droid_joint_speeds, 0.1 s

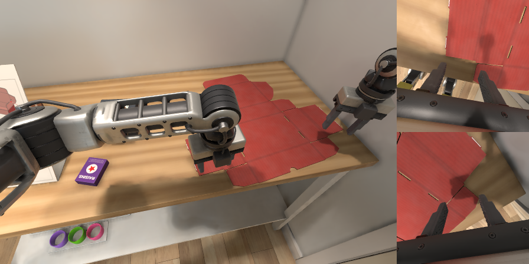R joints 101 64 -124 77 -76 65 -151, 467 -446 67, 2 6 -100, -35 -93 -6, 59. L joints 67 5 -85 97 -118 93 -80, 370 -65 65, 10 -4 -99, 19 -98 6, 61. Torso joints 463. Base. Head -4 49. Camera 118 -5 483, 65 -5 -76, -7 -100 0

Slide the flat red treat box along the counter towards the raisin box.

[0.00, 0.00, 0.00, 0.00, 0.00, 0.00, 0.01, 0.46, 0.02, -0.60, 0.06, -0.76, 0.17, -0.03, 0.04, 0.45, 0.000, 0.000, 0.000, 0.00, 0.00, 0.00]
